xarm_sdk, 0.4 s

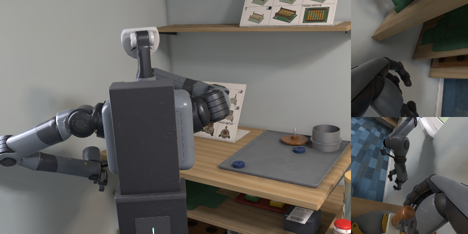R 561 68 957, -1 0 -100, -49 87 1, 22, tips 17 26 123, 25 65 124, 6 64 124, -14 43 56. L 401 258 723, 0 0 -100, -100 -9 0, 16, tips 18 -24 107, 26 -69 109, 6 -44 75, -13 -40 67. Base. Camera -1278 -102 1530, 96 1 -29, -1 -100 -7
right.set_servo_cartesian([561.2, 67.7, 956.7, 179.5, -0.4, -151.0])
right.set_gripper_position(195)
right.move_thumb(17.2, 26.2, 123.1)
right.move_index(25.2, 65.3, 124.5)
right.move_middle(5.6, 64.0, 124.4)
right.move_ring(-13.6, 43.2, 56.5)
left.set_servo_cartesian([400.6, 258.0, 722.7, 180.0, -0.1, -84.8])
left.set_gripper_position(141)
left.move_thumb(17.5, -24.0, 107.4)
left.move_index(26.0, -68.8, 109.0)
left.move_middle(5.6, -43.9, 74.9)
left.move_ring(-13.1, -40.4, 66.6)
base.move(0.0, 0.0, 0.0)

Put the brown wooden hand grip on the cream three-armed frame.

right.set_servo_cartesian([561.3, 68.5, 952.4, 180.3, -0.9, -191.3])
right.set_gripper_position(64)
right.move_thumb(20.0, 53.1, 113.4)
right.move_index(24.2, 51.0, 119.8)
right.move_middle(5.6, 51.7, 119.4)
right.move_ring(-13.5, 43.3, 56.5)
left.set_servo_cartesian([400.7, 258.1, 722.6, 180.0, -0.1, -84.8])
left.set_gripper_position(142)
left.move_thumb(17.6, -23.8, 107.4)
left.move_index(26.3, -68.1, 109.0)
left.move_middle(5.6, -44.0, 74.2)
left.move_ring(-13.1, -40.4, 66.7)
base.move(0.0, -0.1, 0.0)
